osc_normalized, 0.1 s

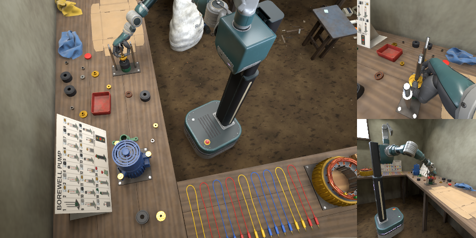R 498 -390 915, 13 49 -86, 97 -26 0, 4, tips 19 33 106, 19 60 108, 6 45 63, -10 43 56, -22 42 51. Base. Camera 678 564 2036, -22 -37 -90, -88 47 3

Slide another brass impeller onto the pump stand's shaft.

[0.001, 0.003, -0.042, 0.000, 0.000, 0.000, 1.00, 0.000, 0.000, 0.000, 0.000, 0.000, 0.000, 0.000, 0.000, 0.000, 0.000, 0.000, 0.000, 0.000, 0.000, 0.000, 0.000, 0.000, 0.000]
